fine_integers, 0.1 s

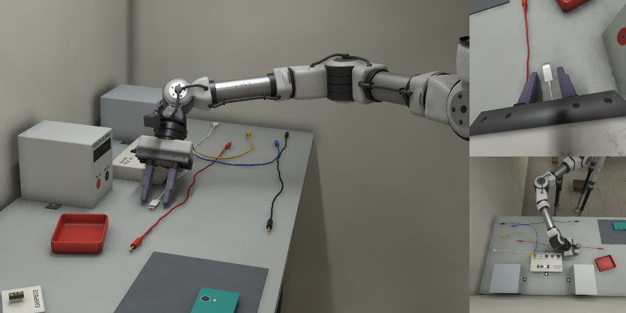R 819 60 16, -10 63 -77, 99 17 1, 34. Camera 303 1064 524, 31 -89 -34, -93 -35 6
81905,6027,1586,-16403,-19581,-6033,3433

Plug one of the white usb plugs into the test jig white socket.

81847,5946,1480,-16421,-19597,-5983,41
